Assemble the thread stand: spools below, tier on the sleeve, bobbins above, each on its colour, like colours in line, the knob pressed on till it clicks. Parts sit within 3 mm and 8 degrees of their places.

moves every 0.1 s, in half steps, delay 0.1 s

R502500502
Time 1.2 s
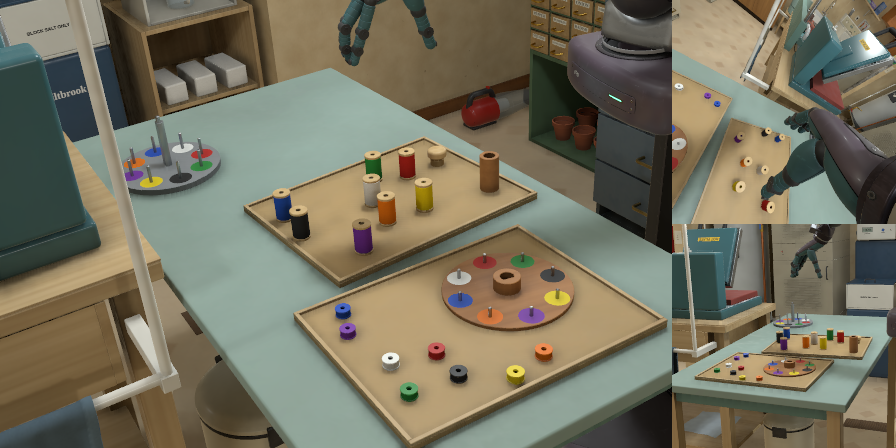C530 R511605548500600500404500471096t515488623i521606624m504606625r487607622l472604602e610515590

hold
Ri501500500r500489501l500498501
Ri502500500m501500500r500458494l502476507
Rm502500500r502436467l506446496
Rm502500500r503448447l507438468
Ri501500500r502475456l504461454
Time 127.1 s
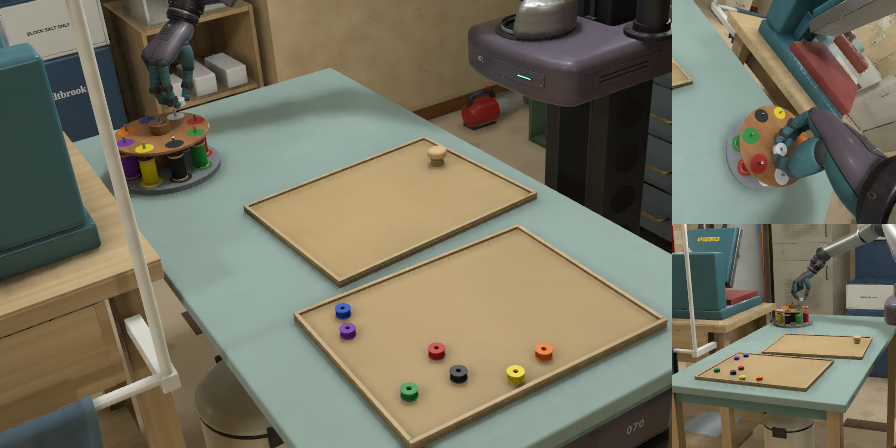C530 R413647628500600499436500423015t515532624i524562625m507563625r490543556l478542551e509564665

R483526539502504501500
hold
R498506506
hold
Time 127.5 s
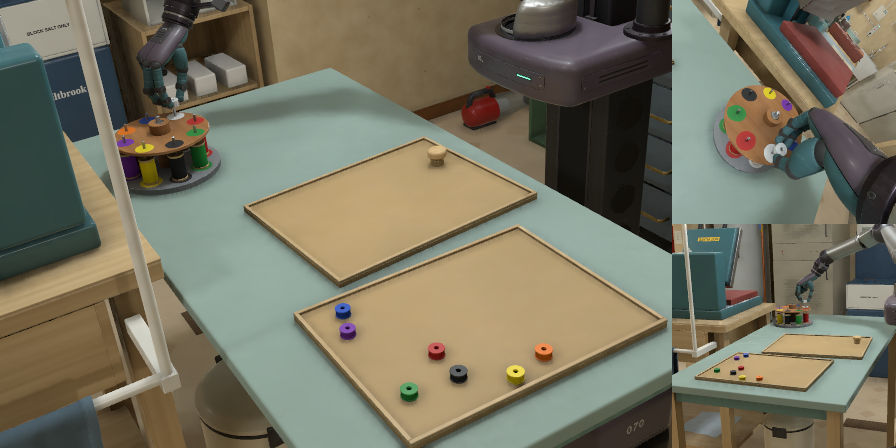C530 R408651637501600500434500425015t515532624i524562625m507563625r490543556l478542551e507570666

hold
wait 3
R503498497
R504498495
hold
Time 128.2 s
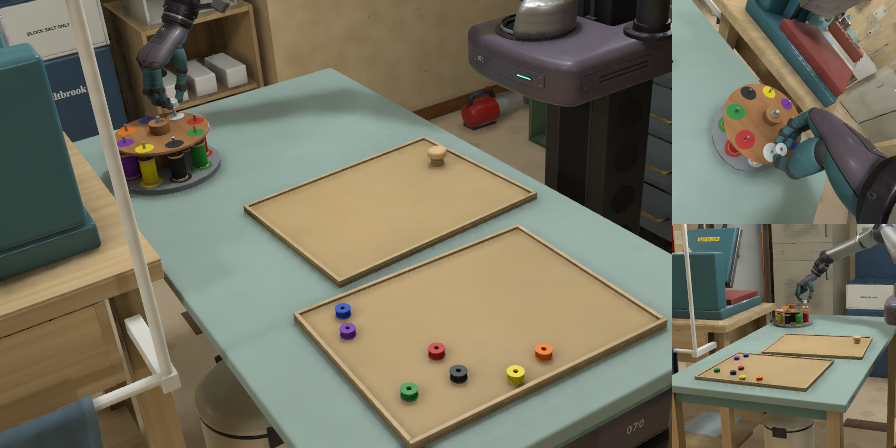C530 R408651637500600500434500425015t515532624i524562625m507563625r490543556l478542551e507571666

hold
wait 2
R503500499
R503502499
R503508499
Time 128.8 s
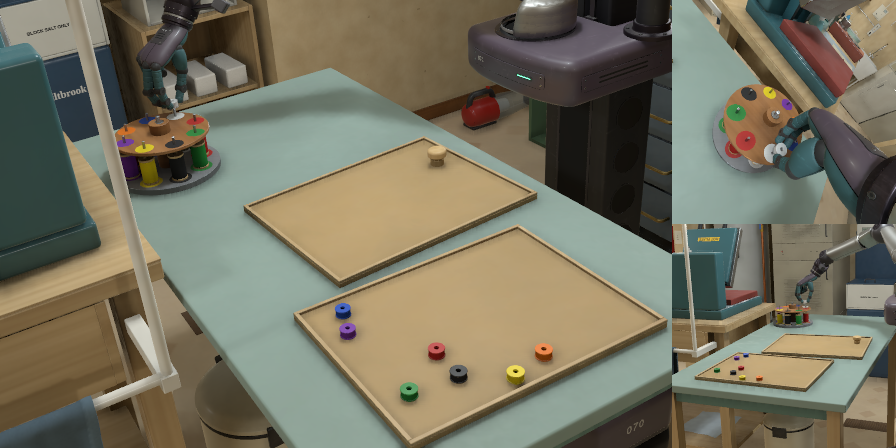C530 R408651636500600500434500425015t515532624i524562625m507563625r490543556l478542551e507570666

R503510499
R503512499
R504512500
R504514500
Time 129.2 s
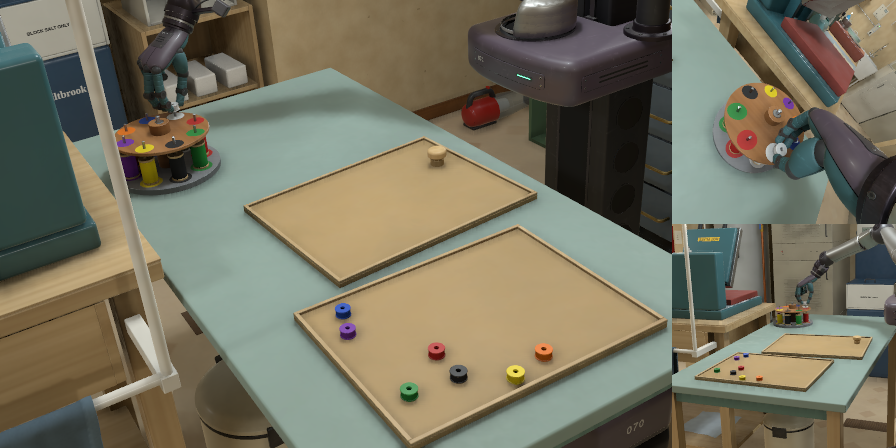C530 R408653636500600500434500425015t515532624i524562625m507563625r490543556l478542551e507571666

R504514500
R504514500
R503512499
hold
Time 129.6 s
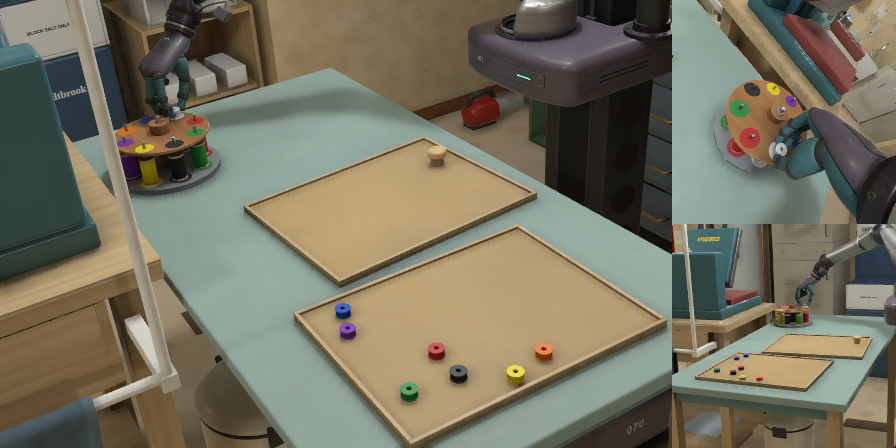C530 R408656636500600500434500425015t515532624i524562625m507563625r490543556l478542551e506572666

R503502499
hold
hold
R503496499t501504499i499497499m500498499
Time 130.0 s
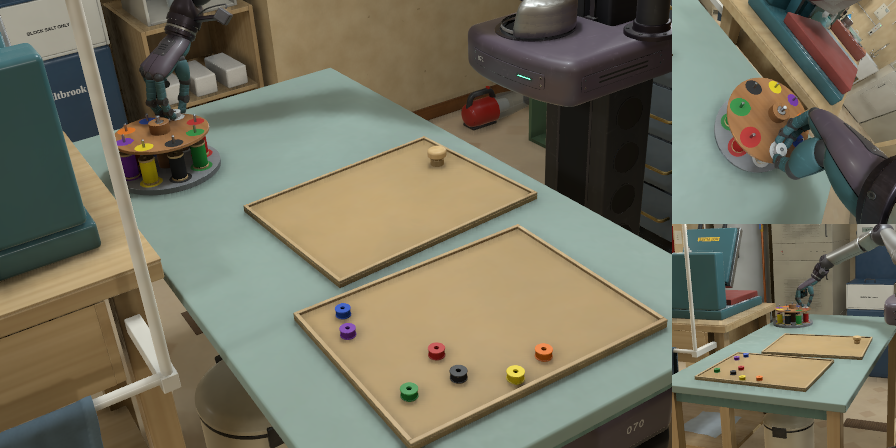C530 R408657636500600500434500425015t515532624i524562625m507563625r490543556l478542551e506573667

Rt500501500i500499500m500499500
Rt500498500i500502500m500502500
R503492499t500496500i500504500m500504500
R506472496500498500500t500494500i500507500m500507500r500499502l500499501
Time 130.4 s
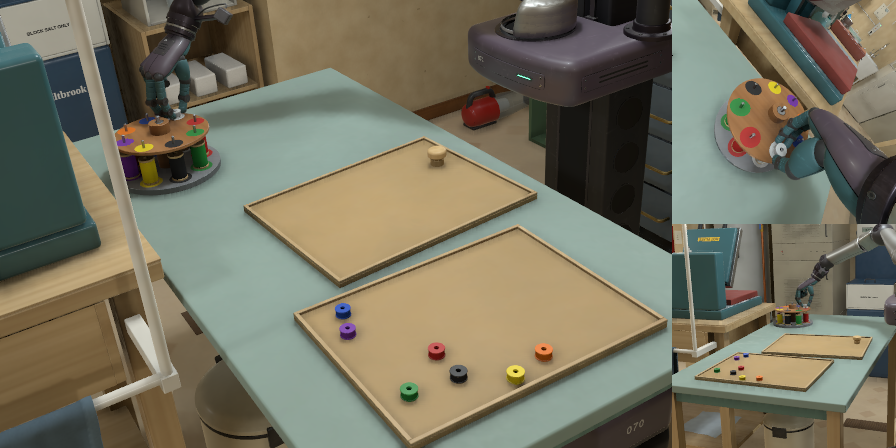C530 R408656636500600500434500425018t515530624i524563625m507564625r490543556l478542551e506573666

R512452485500496500500i500506500m500505500r500498504l500498504
R530444454500488500500r500496505l501497504
R552452419500482500500i500501500r500498506l501499505
R569466391500476500500r500500504
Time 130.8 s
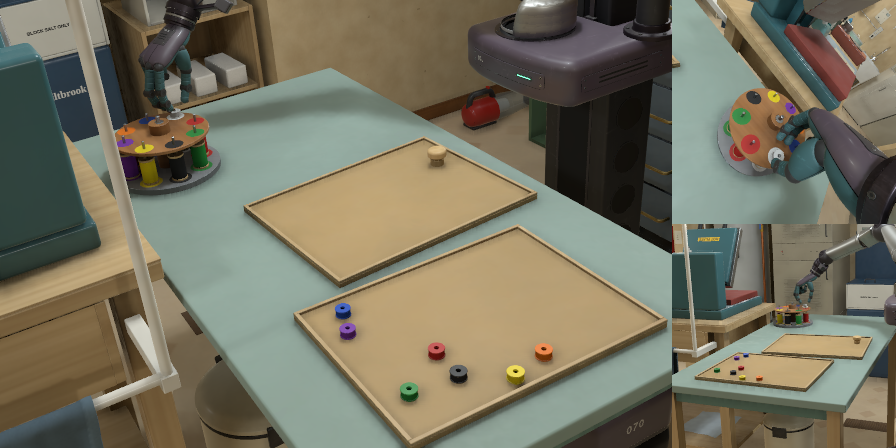C530 R411650633500600500436500423029t515525624i524569625m507569625r490540560l478539555e507569666

R578480380500474500500r500501503l500500503
R581490377500472500500r500500502e516462487
R582494375500472500500r500500502l500500502
R582496375500474500500r500500502
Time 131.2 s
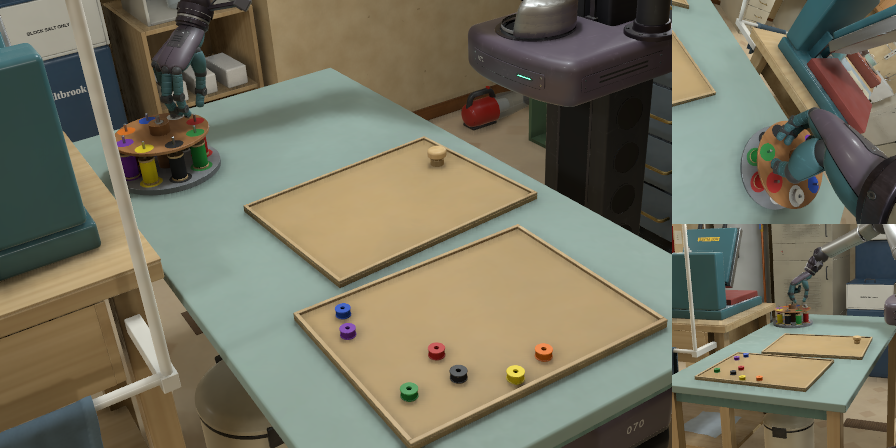C530 R422647614500600500448500415029t515525624i524569625m507569625r490540564l478539558e511560663

R581498372498474499500
R580498374498474499500
R580498374498474499500
R582498375500472500500
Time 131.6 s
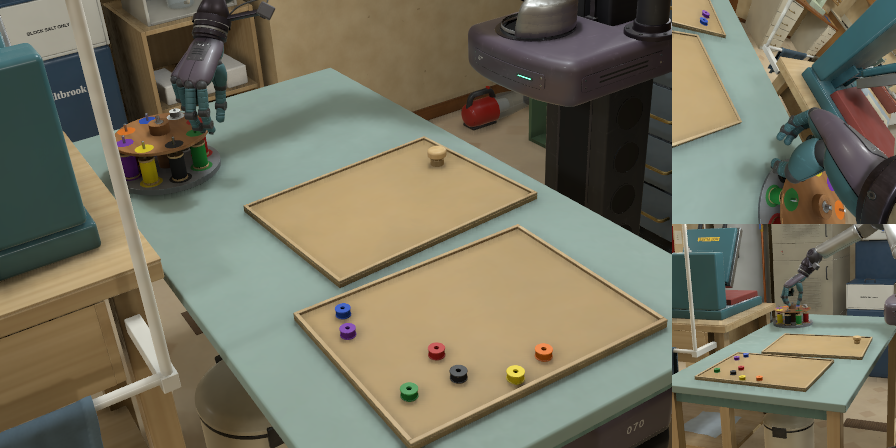C530 R437647591500600500463500407029t515525624i524569625m507569625r490541566l478539559e511555658

R582498375500472500500
R582498375500472500500
R580498374500474500500
R582498375500474500500
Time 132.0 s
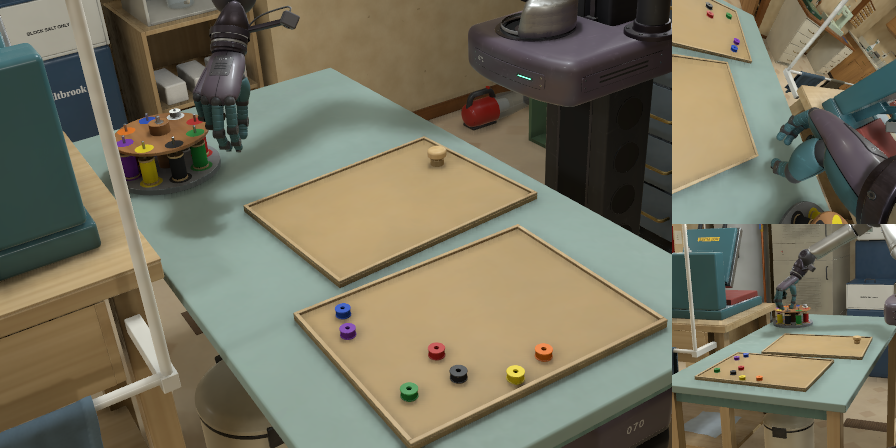C530 R449647571500600500477500403029t515525624i524569625m507569625r490541566l478539559e510552650

R582498375500474500500
R582498375497474501500
R579498376497474501500
R579498376498474499500
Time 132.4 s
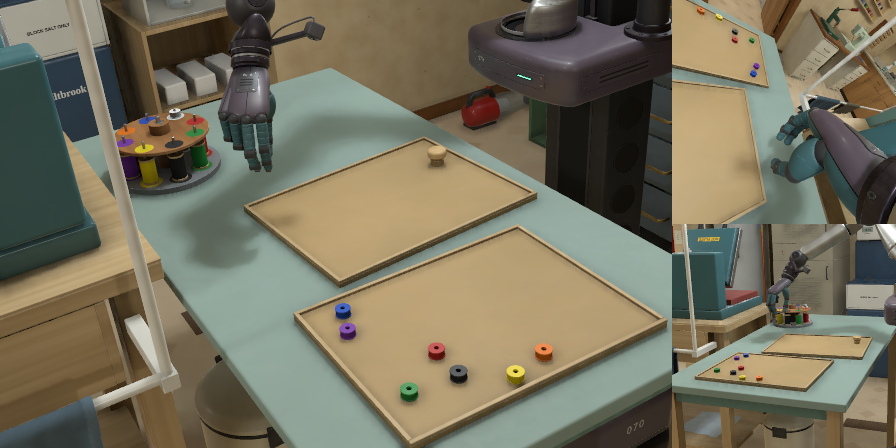C530 R462647550500600500492500400029t515525624i524569625m507569625r490541566l478539559e508551639

R579498376500474500500
R580498374500474500500
R582498375500472500500
R582498375500472500500
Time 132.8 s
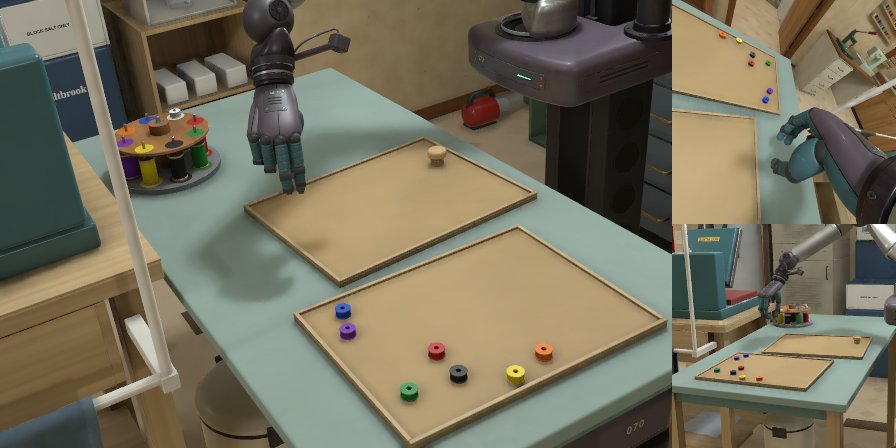C530 R475647530500600500506500400029t515525624i524569625m507569625r490541566l478539559e505552626

R581498377500472500500
R581498377500474500500
R579498376497474501500
R579498376497474501500
